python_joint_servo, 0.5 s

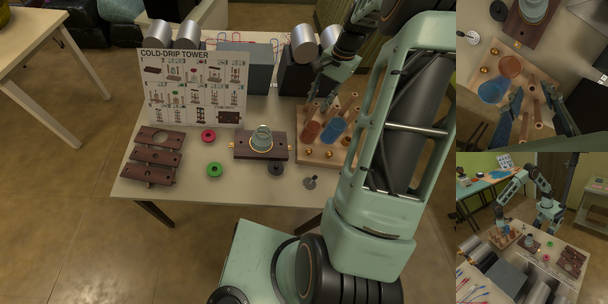R joints -7 39 -9 85 6 57 27, 592 16 163, 0 0 -100, 50 87 0, 45. Torso joints 315. Base. Camera -16 156 696, 49 16 -86, 32 -95 0
arm.servo_j([-0.130, 0.683, -0.150, 1.481, 0.113, 0.989, 0.475])
arm.gripper.move(0.045)
torso.move(0.315)
base.move(0.000, 0.000, 0.000)

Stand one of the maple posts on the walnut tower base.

arm.servo_j([-0.129, 0.719, -0.145, 1.497, 0.118, 0.939, 0.473])
arm.gripper.move(0.004)
